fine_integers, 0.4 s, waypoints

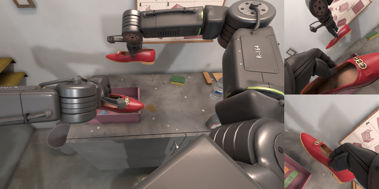R 576 -294 1121, 2 -1 -100, 85 -53 2, 0, tips 12 37 103, 18 49 104, 4 48 104, -8 36 47, -18 35 43. L 430 -106 1124, 23 -14 -96, -83 48 -27, 0, tips 12 -31 105, 19 -42 106, 5 -44 105, -9 -36 47, -18 -35 42. Base. Head -34 50. Camera 122 -42 1468, 53 -36 -77, -56 -83 0
57568,-29407,112068,27283,15139,152,0,1156,3721,10313,1837,4851,10383,416,4776,10446,-815,3568,4741,-1836,3535,4285,43010,-10627,112363,-14941,25896,-3547,0,1205,-3129,10459,1927,-4224,10558,457,-4418,10516,-889,-3596,4695,-1849,-3522,4230,0,0,0,-5903,8717

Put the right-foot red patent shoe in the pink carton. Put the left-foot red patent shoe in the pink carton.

57456,-29418,112188,27283,15134,192,0,1221,5758,9219,1711,3776,9851,416,3376,9646,-826,3493,4810,-1812,3542,4293,42881,-10624,112474,-14928,25885,-3502,0,1775,-6304,8760,1557,-2662,9816,426,-3433,10015,-907,-3618,4693,-1817,-3523,4220,2019,1865,-29,-5899,8719
